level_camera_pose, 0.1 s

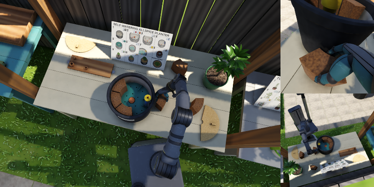R 145 1287 334, 7 86 -50, -93 24 28, 52, tips 12 7 104, 21 71 105, 6 73 105. Base. Camera 1395, 0 96 28, 100 0 0
R536822334507586450407524528052t500500500i500500500m500500500 B500500500

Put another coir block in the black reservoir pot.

R536811334507586450407524528037t503534492i498482497m499481496
